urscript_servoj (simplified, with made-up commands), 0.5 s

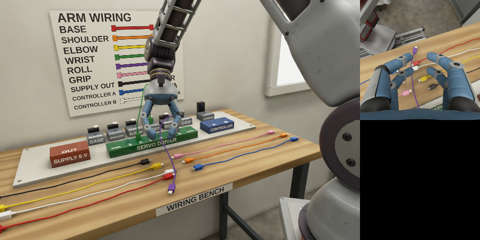R joints 40 34 101 20 78 -73, 682 -219 128, -17 58 -80, 93 36 7, 29, tips 18 -23 146, 18 23 147, -18 23 147, -18 -22 147. Torso joints 380. Camera 481 345 376, 24 -91 -34, -97 -24 -4
servoj([0.7009, 0.5974, 1.7642, 0.3497, 1.3547, -1.2694])
rq_move(196)
set_thumb([0.018, -0.023, 0.146])
set_index([0.018, 0.023, 0.147])
set_middle([-0.018, 0.023, 0.147])
set_ring([-0.018, -0.022, 0.147])
set_torso([0.380])

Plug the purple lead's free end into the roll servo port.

servoj([0.6795, 0.7510, 1.7619, 0.5267, 1.4954, -1.2250])
rq_move(194)
